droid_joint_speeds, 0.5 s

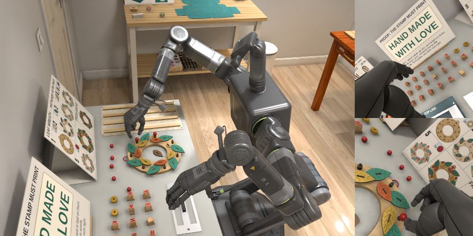R joints 128 31 -122 107 75 -43 61, 547 -68 887, 2 1 -100, 91 42 2, 14, tips 15 26 124, 15 68 126, 6 43 74, -10 40 66, -21 39 59. L joints 117 82 -60 97 88 -99 14, 424 480 1109, 2 0 -100, -100 0 -2, 96, tips 15 12 123, 21 -106 124, 4 -106 125, -13 -107 122, -28 -104 102. Torso joints 182. Base. Camera 597 1098 1898, -16 -77 -62, -98 17 3

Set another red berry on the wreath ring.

[-0.39, -0.14, 0.27, -0.89, 0.77, 0.09, -1.47, 0.85, 0.000, 0.000, 0.000, 0.000, 0.000, 0.000, 0.000, 0.000, 0.000, 0.000, 0.000, 0.000, 0.000, 0.000, 0.000, 0.00, 0.00, 0.00, 0.00, 0.00, 0.00, 0.00, 0.00, 0.000, 0.000, 0.000, 0.000, 0.000, 0.000, 0.000, 0.000, 0.000, 0.000, 0.000, 0.000, 0.000, 0.000, 0.000, 0.000, 0.000, 0.000, 0.000]
